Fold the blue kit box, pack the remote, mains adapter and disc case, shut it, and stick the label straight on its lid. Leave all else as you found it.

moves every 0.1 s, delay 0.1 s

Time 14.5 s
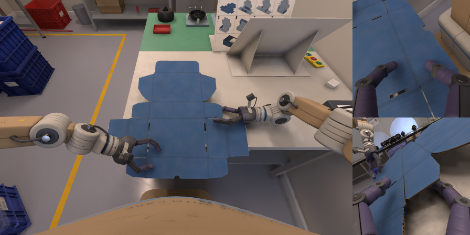C556 R534626332401514507512545588068t500457646i500541646e595576284 L478633290575567500465539415047t500532646i500468647e378562275 E500556

R471503501519492492500e485498508 L500495498
R488507503535487485500t500500501i500501500e496490509 L500489497
R497507502536488488500t500501500e504492504 L500482496
R500504499529491494500t500501500e506498499 L497478496499500500500t500506500i500494500
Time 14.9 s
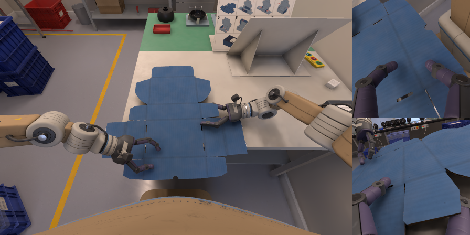C556 R527629333404526500502507600070t500457646i500543646e592574286 L478629289575567500465539415048t500532646i500468647e377560274 E500556

R500503497522494497500 L480474499495496496500t500513500i500487500
R500504497516495498500 L461472504490492491500
R499503497510497499500 L449474512488491488500t500507500
L447480520487491487500
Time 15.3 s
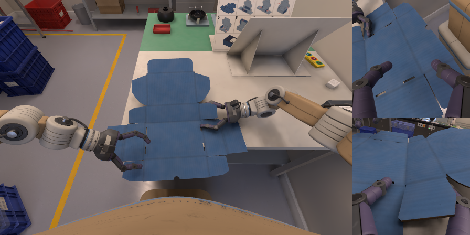C556 R526630333404528500496485599068t500458646i500543646e594575286 L465618292581559500477532408071t500545646i500457647e366552263 E500556

Rt500498500i500499501 L452487527486492487500
L453493534485492487500
L460501541486493488500
Ri500499500 L468509546485493488500
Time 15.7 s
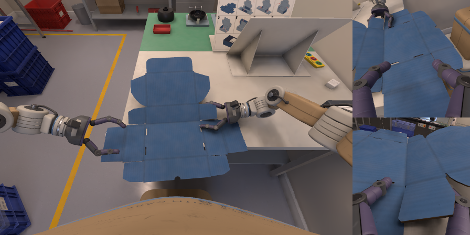C556 R526630333404528500496485599068t500458646i500542647e594575286 L445615306590544499492515402073t500545646i500456647e364551259 E500556

Rt500498500 L483518549485493488500
Rt500497500 L495525550486494489500
R502500498 L503527544491496493500
L507526539496498497500e555529538
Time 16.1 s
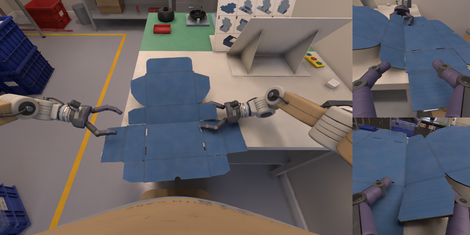C556 R526630333404528500496485599068t500457646i500542647e594575285 L441626328596529499500496400073t500545646i500456647e380563275 E500556

R502500498503499499500 L507520529499499499500e549525527
L506510514e529515513
Ri500501500 L503503503e510506503
Le503501501
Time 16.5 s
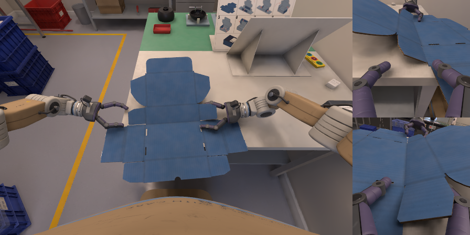C556 R526630333404529500495485599068t500457646i500541647e594575285 L442630334596528499500495400073t500545646i500456647e392569282 E500556

hold
Ri500502499
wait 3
Ri500502500 L502498498
Rt500497500
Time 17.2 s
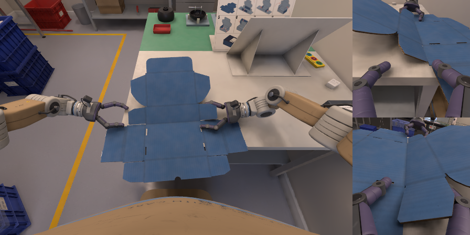C556 R526630333404529500495485599068t500457646i500542646e594574285 L442630334596528499501496400073t500545646i500456647e392569282 E500556

hold
hold
L518498495501498500500t500499500i500501500
Ri500502501 L536497491503497501500
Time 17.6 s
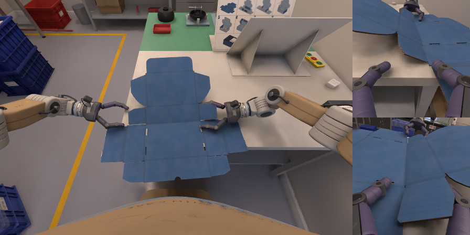C556 R526630333404529500495485599068t500457646i500542646e594574285 L445630333596528501502496400073t500545646i500456647e390569281 E500556

L544496489504497501500
L542497490503497501500
Ri500502500 L542498491503497500500
L539498492505498500500i500501500
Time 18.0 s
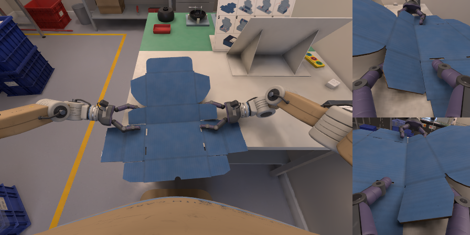C556 R526630333404529500495485599068t500457646i500542647e594575285 L463630330596529506506501400071t500544646i500456647e386570277 E500556

Ri500503500 L526499494511501501500t500495500i500508500
R500500497502499500500t500497500 L512501495515504502500t500493499i500510499
R492498498500496500500 L503501497512503501500t500495499
R485497498498493500500 Lt500503500i500497500
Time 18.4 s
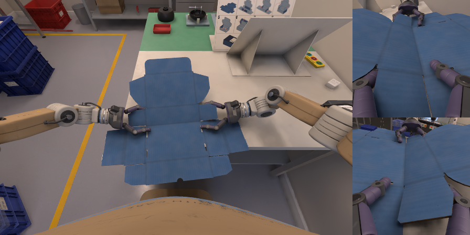C556 R526630333404529497493485599072t500455646i500544647e592573287 L469630328595529508503516401061t500540645i500462646e386572277 E500556

R486498499501494500500t500501500i500499500 Li500495501
R491500499505497500500t500510500i500489499 L502500498502501501500
R499499497510498498500t500510500i500488499 L502498497507502503500t500504501
R499498496514496496500t500511500i500488499 L503496497513504506500t500503501i500499500e497488505
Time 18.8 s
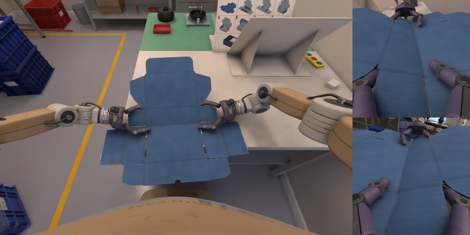C556 R522629332405530492486481597066t500456646i500539646e588572290 L469630328595530508502519402064t500539646i500458647e386571277 E500556

R498496495521493493500t500512499i500489499 L503494495520508510500t500504501
R498495495527491491500t500513499i500488499 L504494494525510514500t500502501i500503500
R499494493531489490500t500510499i500488498 L504494492528512516500t500493499i500512498
R499493490532488490500 L503496491530512516500t500484497i500525495
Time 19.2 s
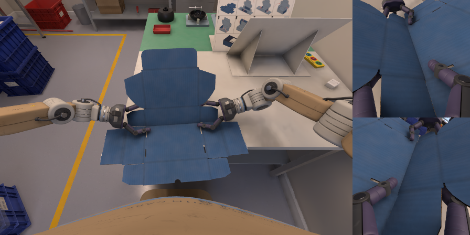C556 R521628330410543493470452582038t500472645i500527645e598571286 L471627326590543508485548414056t500534646i500462647e382562279 E500556

R499493489532489491500t500499500i500498500 L502497490531512514500t500476493i500537489
R498495487532489493500t500496501i500504501 L504495488531512513500t500483496i500527492
R500498486532489494500t500492502i500508502 L503496487532512512500t500512503i500486504e494488499
R500500485532488495500t500495503i500504502 L502498487532512511500t500513505i500481507e495490499
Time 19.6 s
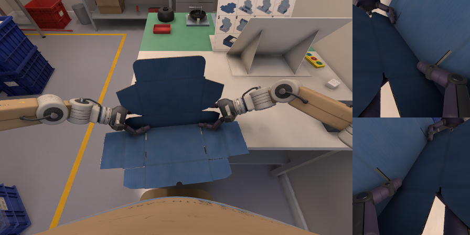C556 R521626326416554502453425547036t500475644i500527645e609571279 L472627322583554515461575447018t500520643i500485642e379557278 E500556

R500502486533487495500e516497489 L502501487532514511500t500514504i500479506e496495498
R500504487532485494500t500499502i500496500 L502503488530516511500t500507503i500495502e498498499
R499504489529481493500 L502504490528519511500t500499500i500516496e502495504
R499506490527477493500t500500502i500494500 L502507491525522512500t500488496i500531490e506495508
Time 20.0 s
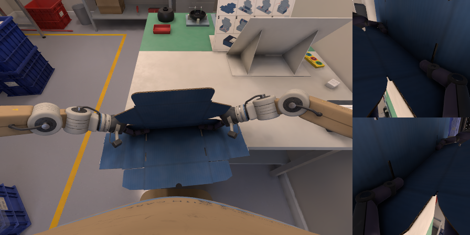C556 R521627322418556509443418498034t500480644i500530647e614569276 L472627318580556521444583494035t500521645i500470647e377555277 E500556

R499507493525477493500 L501508493523523510500t500481492i500540483e507496509
R500508494522479494500 L499508495521521508500e507497508
R499506496514486496500i500493499 L499507496514515506500t500485494
R498508499504494498500t500494502i500496498 L500508498505508503500
